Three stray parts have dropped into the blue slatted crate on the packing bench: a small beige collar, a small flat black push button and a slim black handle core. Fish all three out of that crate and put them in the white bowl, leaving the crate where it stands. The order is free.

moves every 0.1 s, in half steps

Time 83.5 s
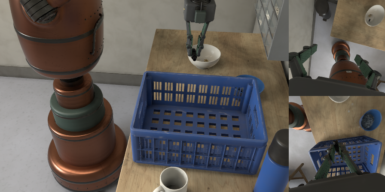C541 R540650488497600498600503497017e481587555 L507622620500600500485500401138e478581698

R539498631503490502500
R540508632502490501500e478516552
R539520631501492503500
R539532631501492503500
R536544627502492501500
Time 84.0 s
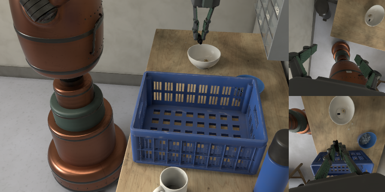C541 R548652516495600498600506504017e477592566 L507622620500600500485500401138e478581698

R534554623502492501500
R532566615502492501500
R530576608502494501500e494542524
R527592597502494501500e496536517
R522602584e498524511
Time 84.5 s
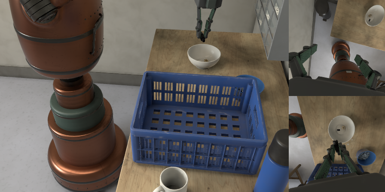C541 R555666540493600498599507509017e475601572 L507622620500600500485500401138e478581698

R515602560501496498500e504520505
R507596540e505518503
R502570518501498498500e504514501
R500540507
hold
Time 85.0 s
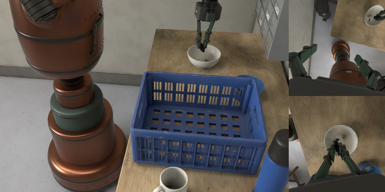C541 R557684549493600499599507511017e476605573 L507622620500600500485500401138e478581698

R498504499
hold
hold
R498526499
R498552499e507514497
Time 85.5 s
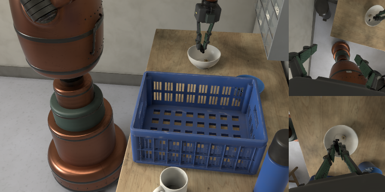C541 R557686549493600499599507511017e476605573 L507622620500600500485500401138e478581698

R496580499e510520492
R496584499e511518490
R494574498e505520496
R494554498500500500510e505516496
R496530499500500500509
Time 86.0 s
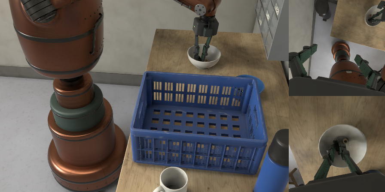C541 R556702549493600499599507511022e478609571 L507622620500600500485500401138e478581698

R497514501
hold
hold
hold
R498478499
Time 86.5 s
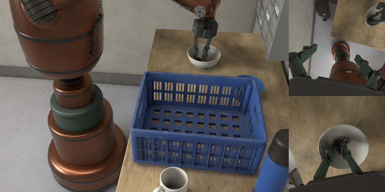C541 R556703549493600499599507511026e478610571 L507622620500600500485500401138e478582698

R498452499500500500540
R497416498500500500540
R494392498500500500540
R489378498500500500540
R483376496500500500540
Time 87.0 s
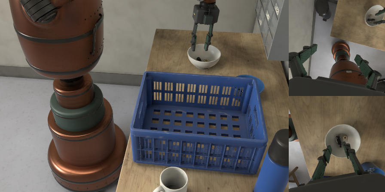C541 R555684549493600499599507511050e475603573 L507622620500600500485500401138e478582698

R470380495500500500540e470436516
R461388491500500500540
R456408490500500500540
R458434491501500503540
R472464496501500503540
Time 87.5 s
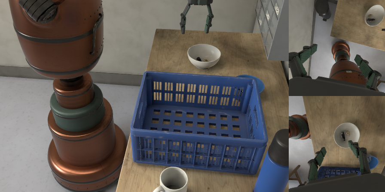C541 R547664547494600499599506511095e468591578 L507622620500600500485500401138e478581698

R485484497501500503540
R496496499499500502539
hold
hold
hold
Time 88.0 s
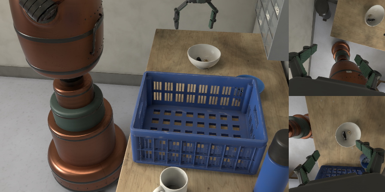C541 R546663547493600498599507511138e467590579 L507622620500600500485500401138e478581698

hold
hold
hold
hold
hold
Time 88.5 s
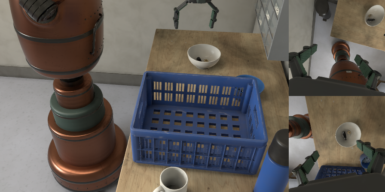C541 R546663547493600498599507511138e467590578 L507622620500600500485500401138e478581698

hold
hold
hold
hold
hold
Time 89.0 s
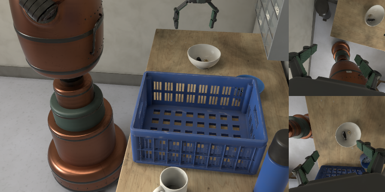C541 R546663547493600498599507511138e467590578 L507622620500600500485500401138e478581698

done
